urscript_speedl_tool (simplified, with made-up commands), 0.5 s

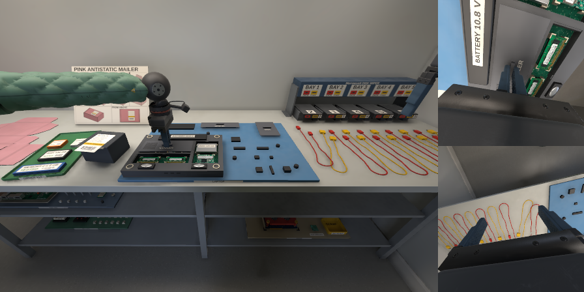R 509 152 377, 0 100 0, -100 0 0, 110. L -200 349 540, 0 100 -3, 0 -3 -100, 7. Head 0 33. Camera 1256, 0 56 83, 100 0 0

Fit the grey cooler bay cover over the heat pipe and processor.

right: speedl(in_tool([0.000, 0.000, 0.000, 0.00, 0.00, 0.00]), a=5)
right: rq_move(0)
left: speedl(in_tool([-0.002, 0.003, 0.011, 0.07, -0.01, 0.00]), a=5)
left: rq_move(255)
set_head([0.00, 0.00])
